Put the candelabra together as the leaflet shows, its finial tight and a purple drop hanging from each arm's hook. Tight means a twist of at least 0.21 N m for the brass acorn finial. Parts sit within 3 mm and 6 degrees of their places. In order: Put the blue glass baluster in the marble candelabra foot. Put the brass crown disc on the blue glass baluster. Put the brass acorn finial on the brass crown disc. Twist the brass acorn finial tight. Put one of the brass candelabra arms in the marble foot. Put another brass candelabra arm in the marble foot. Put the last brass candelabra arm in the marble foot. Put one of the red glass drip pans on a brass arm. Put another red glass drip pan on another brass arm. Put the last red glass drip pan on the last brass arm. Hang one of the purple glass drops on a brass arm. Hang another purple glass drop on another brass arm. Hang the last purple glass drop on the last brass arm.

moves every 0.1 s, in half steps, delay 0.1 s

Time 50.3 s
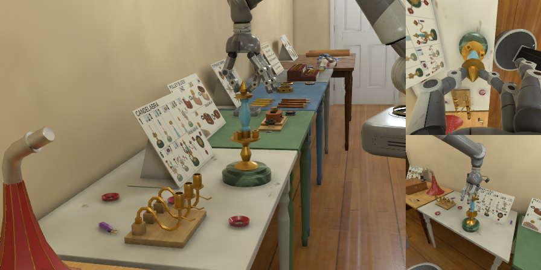C514 R531564671500600500583500444022t500475675i530595676m500520678r470594676e592467598

R499500498500602500500
R500500500500564500500
R500498500500522500500
hold
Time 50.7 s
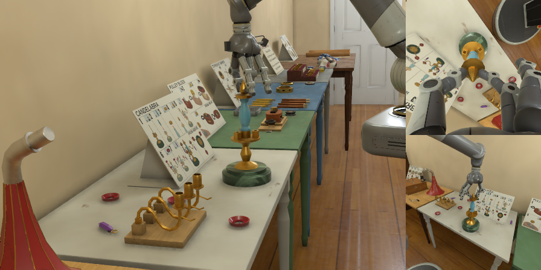C514 R531564671500600500546500411022t500475675i530595676m500520678r470594676e588469595

hold
Rt500506498m500491497
R500498500500498500500t500501500m500499500
R500498500500486500500t500499500m500501500
R502498499500468500500t500497500m500502500
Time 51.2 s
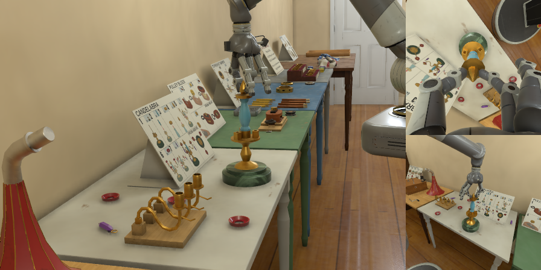C514 R531564671500600500547500412024t500474676i530595676m500522678r470594676e589469595

R502498499500438500500t500496500m500503500
R500500500500408500500t500494500i500507497m500507500r500507497
R501500502500396500500t500494500i500516491r500516491
R501500502500394500500t500498500i500519489r500517491
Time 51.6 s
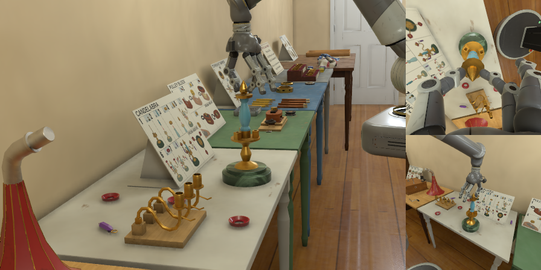C514 R531564671500600500587500450033t500470676i530599675m500526678r470598675e593467599

R501500502500396500500i500516490r500516490
R501500502498398501500i500514489r500514490
R499500503498398501500i500510492r500512491
R498500501500398500500i500507494r500509493
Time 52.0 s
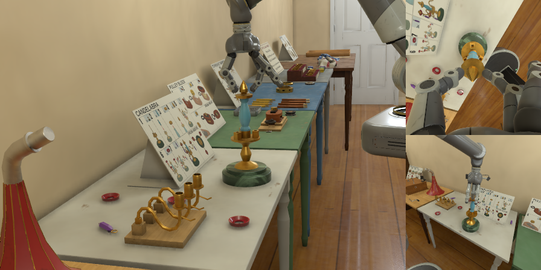C514 R531564672500600500596500528038t500468676i530618662m500529678r470617663e597466604

R500500500500400500500r500505496
R500500500500400500500i500502498
R500500500500400500500
R498500501500400500500
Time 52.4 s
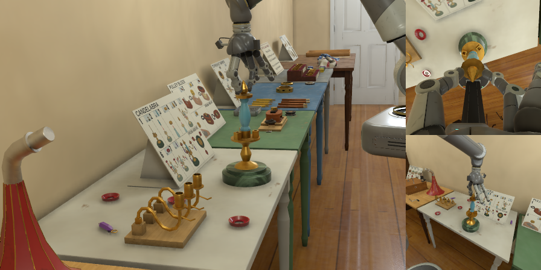C514 R531564672500600500556500583038t500468676i530624658m500529678r470624658e599465607

R498500501498400501500
R500500500498398501500
R500500500500400500500
R499498498500400500500
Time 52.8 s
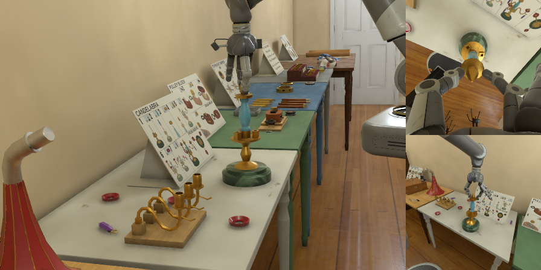C514 R531564672500600500471500596038t500468676i530625657m500529678r470624657e602464611

R497498499500400500500
R500500500500398500500
R500500500500398500500
R500500500500400500500
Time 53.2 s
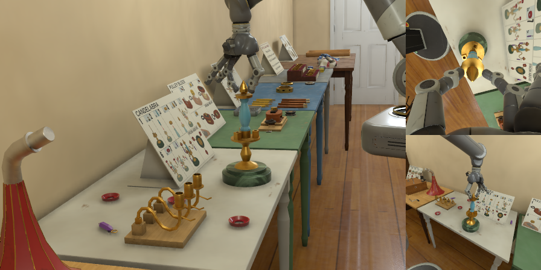C514 R530564672500600500411500546038t500468676i530625657m500529678r470624657e604464613

R500500500500400500500
R501500497500400500500
R501500497500400500500
R502500499500400500500
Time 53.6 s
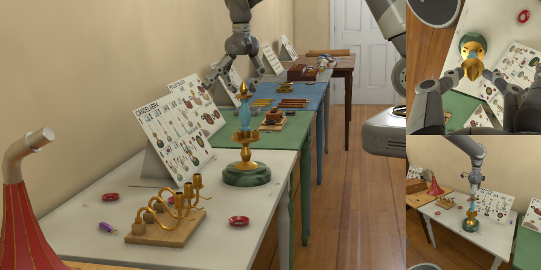C514 R530564671500600500405500470038t500468676i530625657m500529678r470624657e606464616

R500500500500400500500
R500500500500400500500t500503500m500497500
R502500499500400500500t500505500m500494500
R503500501500402500500t500505500
